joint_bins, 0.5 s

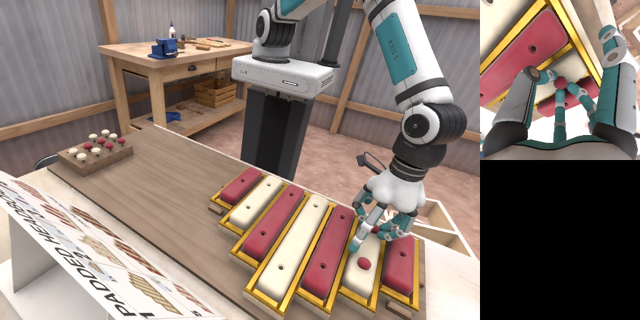R joints -52 56 77 0 47 -38, 455 503 77, 0 0 -100, 0 100 0, 25, tips 0 -20 147, 89 -29 145, 13 17 147, -12 16 146, -90 -29 145. Torso joints 718. Base. Camera 961 424 474, -73 -41 -54, -54 84 9

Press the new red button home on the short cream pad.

128 125 131 128 128 128 49 128 127 128 143 123 118 128 128 128 128 129 128 114 123 119 128 128 128 128
